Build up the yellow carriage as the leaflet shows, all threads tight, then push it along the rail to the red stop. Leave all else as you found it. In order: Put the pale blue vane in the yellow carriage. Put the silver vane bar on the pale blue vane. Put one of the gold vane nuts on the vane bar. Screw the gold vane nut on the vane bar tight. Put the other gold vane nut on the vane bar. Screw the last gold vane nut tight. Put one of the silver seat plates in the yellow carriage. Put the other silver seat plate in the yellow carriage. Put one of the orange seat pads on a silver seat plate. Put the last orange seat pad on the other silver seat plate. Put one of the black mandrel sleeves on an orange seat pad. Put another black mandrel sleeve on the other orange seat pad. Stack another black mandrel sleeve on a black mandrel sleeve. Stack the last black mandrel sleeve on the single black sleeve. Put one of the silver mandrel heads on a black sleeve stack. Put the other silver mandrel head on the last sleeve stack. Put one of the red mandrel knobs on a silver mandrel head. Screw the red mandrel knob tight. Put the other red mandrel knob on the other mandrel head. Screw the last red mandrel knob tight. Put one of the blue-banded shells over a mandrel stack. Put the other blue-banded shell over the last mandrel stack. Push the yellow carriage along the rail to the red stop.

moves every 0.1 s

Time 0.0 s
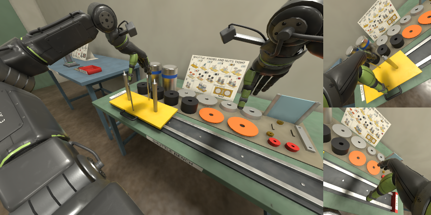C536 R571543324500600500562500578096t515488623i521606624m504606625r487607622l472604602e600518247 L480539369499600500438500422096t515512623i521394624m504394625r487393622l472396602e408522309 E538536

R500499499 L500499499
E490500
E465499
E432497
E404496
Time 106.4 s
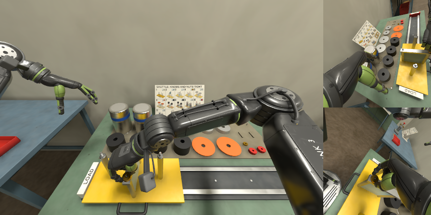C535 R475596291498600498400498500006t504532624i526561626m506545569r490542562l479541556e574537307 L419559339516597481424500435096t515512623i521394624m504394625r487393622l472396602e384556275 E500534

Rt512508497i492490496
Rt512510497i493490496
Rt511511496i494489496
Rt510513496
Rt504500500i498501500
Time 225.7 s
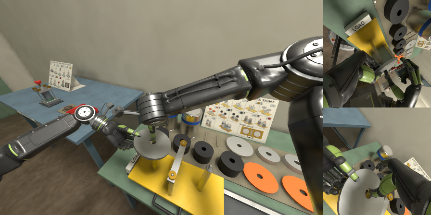C535 R498585330501600504508496600073t515503624i524590626m506590625r490540566l478539559e568512297 L479585323596490474489401499005t515463624i519443625m504444624r488448621l472446609e385573274 E500534

R501489499 Lt504466482r500501499
R502478499
R506472499500499500500
R513472499500496501500
R529480501499491502500
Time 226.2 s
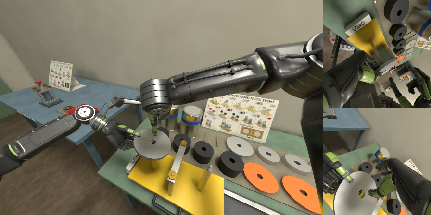C535 R500575330500600504506496600072t515503624i524590626m506590625r490540566l478539559e574509294 L479585323596490474489401499004t515463624i519443625m504444624r488448620l472446609e385573274 E500534

R544489503498487503500e558510486
R551495505498486504500e564517482
R552496504498485504500e562523478
R551497504498485503500e558527475
R550496504498485503500e551529472 Lt503466483i501522490m501506498r500501500
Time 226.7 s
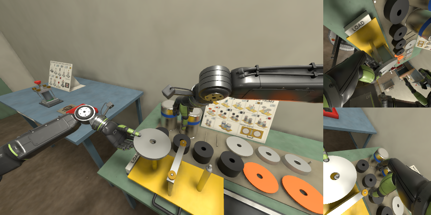C535 R525571333493600498479500598072t515503624i524590626m506590625r490540566l478539559e606519283 L479585323596490474489401499004t515463624i519443625m504444624r488448620l472446609e385573274 E500534

R550496504498485503500e545529470
R551496504498485503500e538529471
R552496505498485503500e531527472
R551497505498485503500e524524475
R550496504499485503500
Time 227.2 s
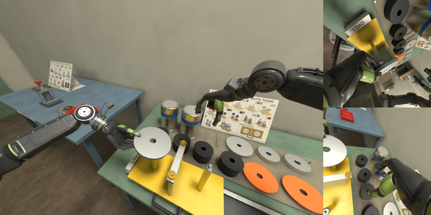C535 R553570335488599491452502588072t515503624i524590626m506590625r490540566l478539559e626534267 L479585323596490474489401499005t515463624i521443625m505443625r488446621l472446609e385573274 E500534

R550496504499484503500
R550497504498484503500
R548497504498485503500
R542497504498487502500
R536497503499489502500e499500502
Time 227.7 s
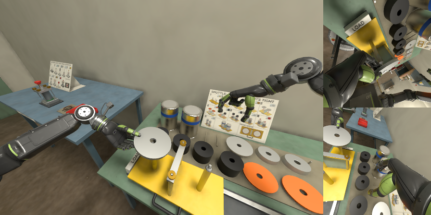C535 R579569338484597484430501572072t515503624i524590626m506590625r490540566l478539559e630542262 L479585323596490474489401499005t515463624i521443625m505443625r488446621l472446609e384573274 E500534

R527497501499491501500
R519497500500494501500
R509499500500497500500
Li498521490r500504498
hold
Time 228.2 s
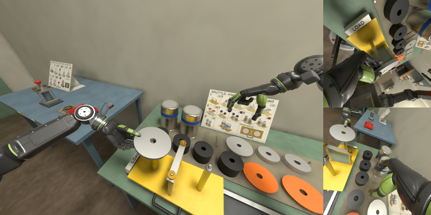C535 R588568339484597482423500564072t515503624i524590626m506590625r490540566l478539559e630542263 L479585323596490474489401499005t515463624i522443625m505443625r488446621l472446609e384573274 E500534

hold
hold
hold
R498498499
hold
hold
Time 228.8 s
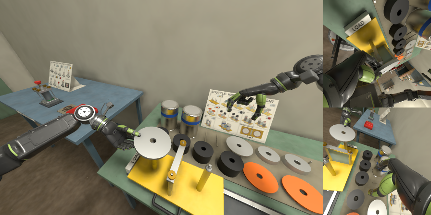C535 R588568339484597482424500564072t515503624i524590626m506590625r490540566l478539559e630541264 L479585323596490474489401499005t515463624i523443625m505443625r487446621l472446609e385573274 E500534

Lt505466483
hold
L500499499500500498500
L499503500499500493500
L499508501498500488500
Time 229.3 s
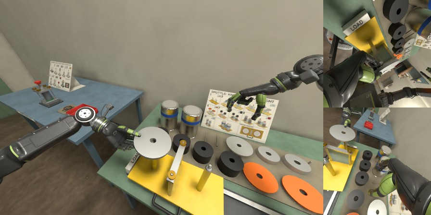C535 R588568339484597482424500564072t515503624i524590626m506590625r490540566l478539559e630541264 L479586323595484474483401500005t515463624i523443625m505444625r487446621l472446609e384574273 E500534

L499511501498500487500
L499512501499500489500
L499513500499500493500
L499512499
L500507498
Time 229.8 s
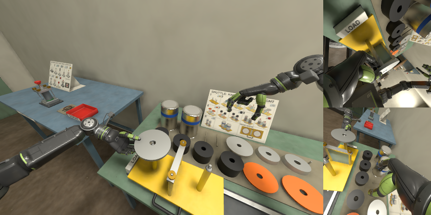C535 R588568339484597482424500565072t515503624i524590626m506590625r490540566l478539559e630541264 L478593324592472475471404502005t516463624i523443625m505444625r487446621l472446609e386581271 E500534

L500502498
hold
hold
L500498499
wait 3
L499498499
L499497499
L499497499
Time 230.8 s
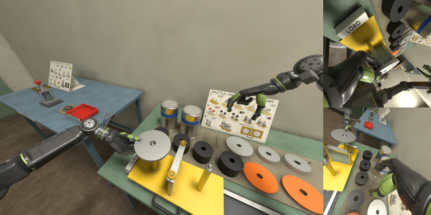C535 R588568339484597482424500565072t515503624i524590626m506590625r490540566l478539559e630541264 L478593324592472475471404502005t516463624i523443625m505444625r487446621l472446609e386581271 E500534

hold
hold
L499500499
L499502499
L500504499501500499500
L500504499
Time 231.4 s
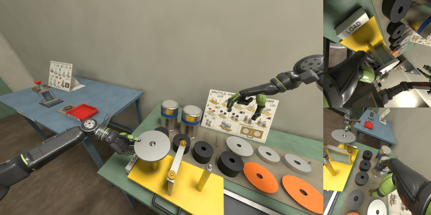C535 R588568339484597482424500565072t515503624i524590626m506590625r490540566l478539559e630541264 L478595324592472474471404501005t516463624i523443625m505444625r487446621l472446609e386582271 E500534

L500504499
L500504499500500498500
L500504499
L499503499
L499503499i497521490m499505498r501504498
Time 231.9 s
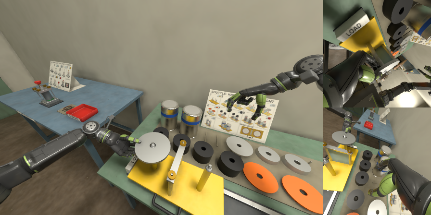C535 R588568339484597482424500564072t515503624i524590626m506590625r490540566l478539559e630541264 L478597324592471474470405501005t516463624i523443625m505444625r487446621l472446609e386583271 E500534

L499504499
L500505499
R499499499 L499505498
L499502498
hold
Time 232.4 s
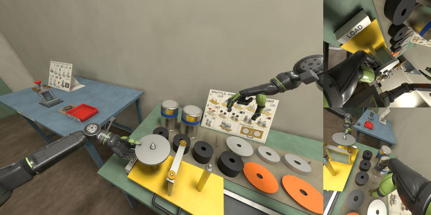C535 R588568339484597482424500565072t515503624i524590626m506590625r490540566l478539559e630541264 L478600324592471474470405501005t515463624i521443625m504444625r488446620l472446609e387584271 E500534

hold
hold
Lt502482493i499511496m500503499r500501499
Lt500501500i500501500m500501500r500501500
Lt500502500i500498500m500498500r500498500l500498500
Lt500503500i500496500m500496500r500496500l500495500
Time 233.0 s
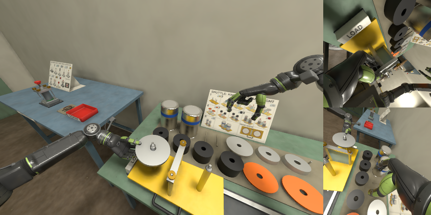C535 R588568339484597482424500564072t515503624i524590626m506590625r490540566l478539559e630541264 L478600324592471474470405501009t515467625i521441626m504443625r487446621l472446609e387584271 E500534

Lt500509499i500490499m500491499r500492500l500488500
Lt500511499i500488499m500489499r500486501l500486500
L500500499t500508500i500489499m501487500r500489501
Lt500502500i500495500m501490500r500492501l501493500
L500501499501499503500m501494501r500498500
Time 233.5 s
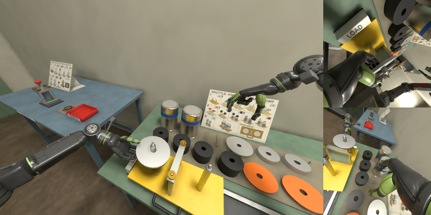C535 R588568339484597482424500565072t515503624i524590626m506590625r490540566l478539559e630541264 L478600324592470474470405501034t515476624i521427625m504427624r487431622l472430609e387585271 E500534

L500504498501498507500i500502501m500502501l500499500
L500507496501497511500i500503501m500505501
L500510496502497515500m499506500
L500512496502497517500i501503500r500501500
L500512496501496518500i501503500m500503500e497485504
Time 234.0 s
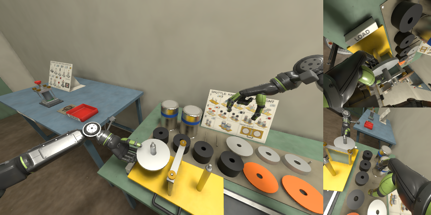C535 R588568339484597482424500564072t515503624i524590626m506590625r490540566l478539559e630541264 L478606323597493478492400498030t515475624i521429626m504430625r487431621l472429609e385580271 E500534

L500512496501496518500e498485505
L500512496502496517500m500503500
L501512496502497517500i499502499
L501513496502497518500m500502499
L501513496502496518500
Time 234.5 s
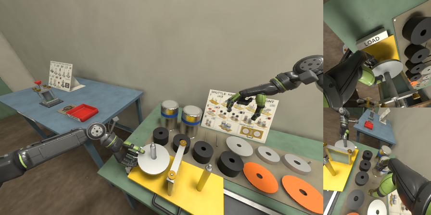C535 R588568339484597482424500564072t515503624i524590626m506590625r490540566l478539559e630541264 L479615322595526486526404496028t515475624i521432625m504432626r487431622l472429609e385574274 E500534

L501513496501496517500
L502513496501496517500
L502514496502496517500
L501514497502497517500i500499500
L501513497501497516500
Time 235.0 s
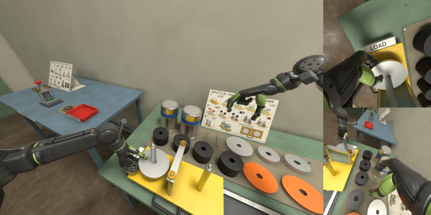C535 R588568339484597482424500564072t515503624i524590626m506590625r490540566l478539559e630541264 L479625321583556493556417496028t515475624i521432625m504432625r487431622l472429609e391572282 E500534

L501512497501496515500
L501512497502497515500m500500499
L501512497502497514500i500501500m500499500e518498517
L500511497501497513500e517496516
L495507498501498509500e509499508
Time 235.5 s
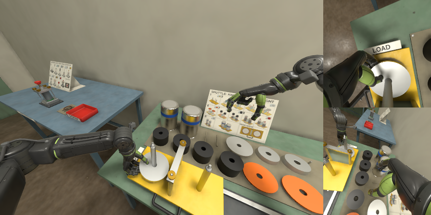C535 R588568339484597482424500564072t515503624i524590626m506590625r490540566l478539559e629541264 L479633320565576499576435499028t515475624i521431625m504432625r487431622l472429609e400572291 E500534

L488503499500499504500e498501498
L484500499e491498493
L484498499i500502500m500501500
L488499499i500501500
hold
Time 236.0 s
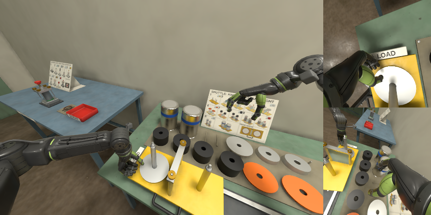C535 R588568339484597482424500564072t515503624i524590626m506590625r490540566l478539559e630541264 L473633320562579500579438500026t515475624i521432625m504434625r487431622l472429609e396571288 E500534

Lm500497501
Lm500496501
Lm500495501
L498494499
L498484499m500494501
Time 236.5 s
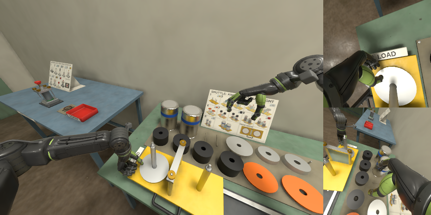C535 R588568339484597482424500565072t515503624i524590626m506590625r490540566l478539559e629541264 L472633320562579500579438500027t515475624i521432625m504432625r487431622l472429609e396570288 E500534

L499473499m500497500
L500464499m500501500
L500456500
L499453500m500502500
L499455499e501476503
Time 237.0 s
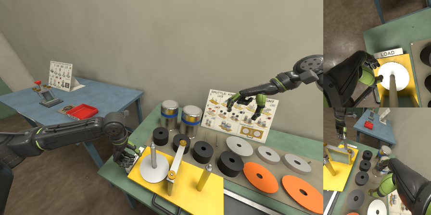C535 R588568339484597482424500564072t515503624i524590626m506590625r490540566l478539559e629541264 L472612320562578500578438500028t515475624i521432625m504431625r487431622l472429609e395562289 E500534

L499461499e502478503
L499473499e501488501
L499488499500500500500
hold
L500500499
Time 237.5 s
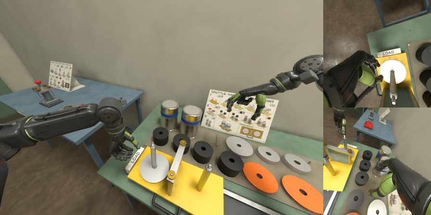C535 R588568339484597482424500564072t515503624i524590626m506590625r490540566l478539559e629541264 L472601320562579500579438500028t515475624i521432625m504431625r487431622l472429609e395556290 E500534

hold
Lt500501501i500497501
L499499499t499509502i501488502m500494501r500505498l501501500
Lt499522502i502477502m501482502r501521485l503513495
Lt500531499i503468499m502471501r502527467l506528480
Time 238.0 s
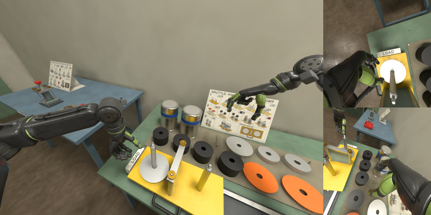C535 R588568339484597482424500564072t515503624i524590626m506590625r490540566l478539559e629541264 L473601320562579500579438500055t514488626i522416628m504420627r488445613l474437607e396556290 E500534

Lt501529497m502471499r503523453l506529462
Li501484497m502479498r502509460l503519460
Lm501489498r501502480l501505474
Ll500500487
Lr500500498l501500497
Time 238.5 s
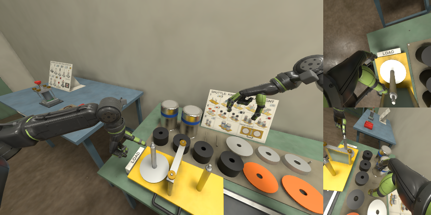C535 R588568339484597482424500565072t515503624i524590626m506590625r490540566l478539559e629541264 L473601320562579500579438500096t515512623i524394624m507394625r490461569l478462563e396556290 E500534

Lr500499497l501499496
hold
L494498502501501501500t500489501i500515501m500512500
L486497507501502503500
L476496512501502505500t500487501i500507501m500512500
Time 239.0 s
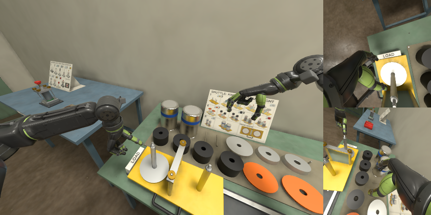C535 R588568339484597482424500565072t515503624i524590626m506590625r490540566l478539559e629541264 L468600322559580499580441498081t515502624i524408625m506404625r490460566l479461560e395555289 E500534

L468494516501503507500t500495500i500503500
L462493519502504508500t500497500i500503500m500502500
L458492522502504509500t500489501i500509500m500505500r500500498l500500498
L456492524502504510500t500499500i500501500m500501500r499500500l500500499
L456492524502504510500i500498500l500500501
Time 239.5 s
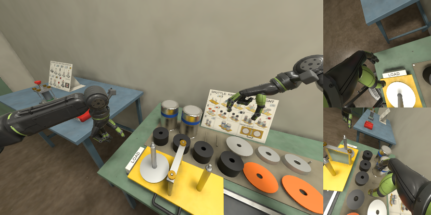C535 R588568339484597482424500565072t515503624i524590626m506590625r490540566l478539559e630541264 L446597334546589498588454490068t515494625i524412626m506410625r490460565l479461559e390553284 E500534

L456493523502504510500r500500501l500500501
L456492523503505510500e496493495
L456492523503505511500e498492497
L456492523502504511500e499493498
L456493524502504510500e499495498
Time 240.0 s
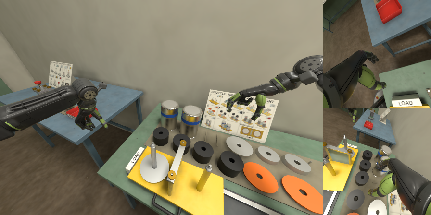C535 R588568339484597482424500565072t515503624i524590626m506590625r490540566l478539559e630541264 L421594347528596497594472481074t515498624i524409625m506409625r490460566l479461560e388549281 E500534

L456492524503505510500
L456492523503505510500
L456492524503504510500
L457492524503504510500
L458493523503505510500
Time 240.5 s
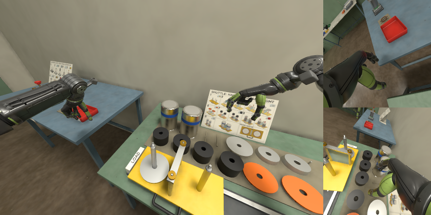C535 R588568339484597482424500565072t515503624i524590626m506590625r490540566l478539559e630541264 L396590360511599498595489472074t515498624i524409625m506409625r490460566l479461560e389548282 E500534

L460493522503505510500
L464493520503504509500e505496505
L472494516502503507500e506496506
L480495511502502506500e505498506
L488497507502502504500
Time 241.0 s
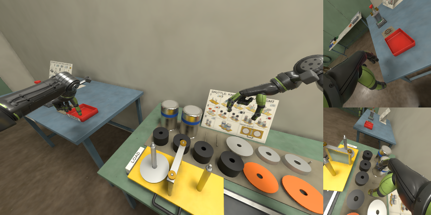C535 R588568339484597482424500565072t515503624i524590626m506590625r490540566l478539559e630541264 L379588368497600501594503466074t515498624i524409625m506409625r490460566l479461560e391546284 E500534

L495498503
hold
hold
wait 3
L500500499
hold
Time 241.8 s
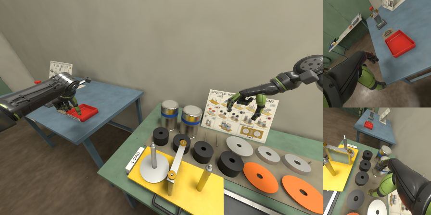C535 R588568339484597482424500565072t515503624i524590626m506590625r490540566l478539559e630541264 L379588369497600501594504465074t515498624i524409625m506409625r490460566l479461560e391546284 E500534

hold
hold
B499497496
B497488485
B494476470
B491465455
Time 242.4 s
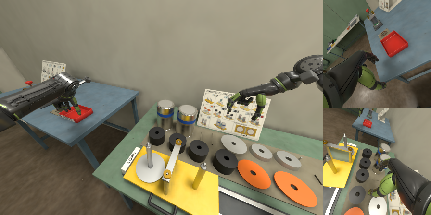C535 R589568338485597481423501564072t515503624i524590626m506590625r490540566l478539559e633541263 L379589369498600501594503466074t515498624i524409625m506409625r490460566l479461560e393546283 E500534

R509501497500500501500 B488456443
R505500498 B485450435
B484447431
L498500497 B484448432
B485452437
